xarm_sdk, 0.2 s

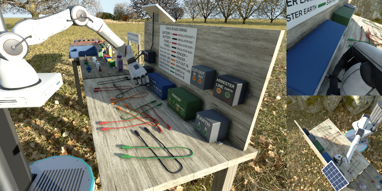R 703 366 28, 31 13 -94, 31 -95 -4, 0, tips 25 53 154, 26 78 157, 10 65 89, -15 62 79, -32 60 72. Base. Camera 587 -822 495, 7 91 -42, 100 -8 0
arm.set_servo_cartesian([702.8, 365.9, 27.9, -177.8, -19.4, 17.1])
arm.set_gripper_position(0)
arm.move_thumb(25.0, 52.9, 154.4)
arm.move_index(26.1, 77.8, 156.7)
arm.move_middle(9.5, 64.7, 88.8)
arm.move_ring(-14.5, 61.7, 78.8)
arm.move_little(-31.6, 59.8, 71.9)
base.move(0.0, 0.0, 0.0)

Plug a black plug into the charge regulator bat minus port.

arm.set_servo_cartesian([706.7, 366.6, 28.6, -177.9, -19.4, 16.8])
arm.move_thumb(29.9, 76.9, 140.3)
arm.move_index(31.1, 55.8, 141.7)
arm.move_middle(9.5, 64.6, 88.9)
arm.move_ring(-14.8, 61.8, 78.4)
arm.move_little(-31.2, 59.5, 71.6)
